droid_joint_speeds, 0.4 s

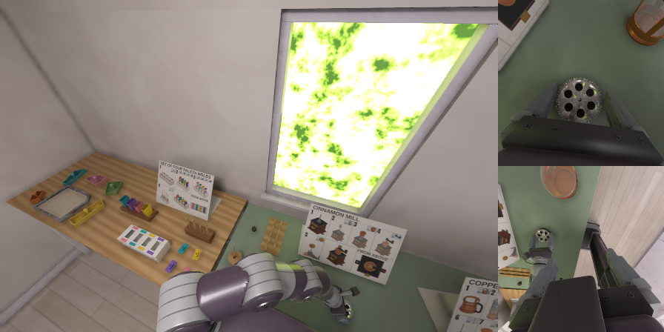R joints 62 19 8 133 0 29 6, 181 -413 1217, -6 12 -99, -92 -38 1, 94. L joints -53 85 33 38 127 16 34, 354 -280 900, 16 -56 -81, -96 -27 0, 86. Torso joints 981. Base. Camera 20 28 1866, 71 29 -65, 37 -93 0

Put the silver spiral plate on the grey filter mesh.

[0.00, 0.00, 0.00, 0.00, 0.00, 0.00, 0.00, 0.00, 0.00, 0.04, -0.05, -0.01, -0.03, -0.01, 0.03, 0.13, 0.000, 0.000, 0.000, 0.000]
